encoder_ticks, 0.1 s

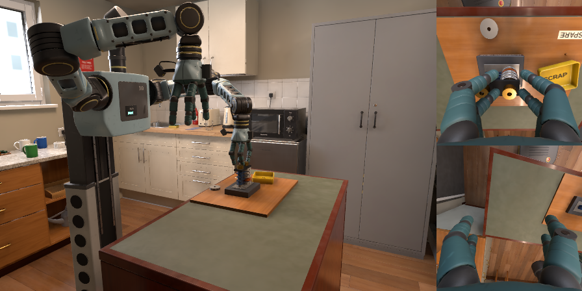R joints 127 59 -111 90 -72 101 119, 481 -339 1200, 0 0 -100, 0 100 0, 112, tips 19 -66 131, 19 66 131, -19 66 131, -19 -66 131. L joints 102 25 -116 85 -76 71 131, 517 107 990, 0 0 -100, 24 97 0, 33, tips 19 25 131, 19 -25 131, -19 -24 131, -19 24 131. Torso joints 775. Base. Camera 737 -995 1253, -27 95 -18, 96 27 -1
3497,2723,781,3073,1233,3199,3403,112,19,-66,131,19,66,131,-19,66,131,-19,-66,131,3212,2332,726,3013,1181,2852,3542,33,19,25,131,19,-25,131,-19,-24,131,-19,24,131,775,0,0,2048

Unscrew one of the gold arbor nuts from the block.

3496,2723,781,3073,1233,3199,3402,112,19,-66,131,19,66,131,-19,66,131,-19,-66,131,3191,2348,753,3000,1159,2873,3127,33,19,25,131,19,-25,131,-19,-24,131,-19,24,131,775,0,0,2048
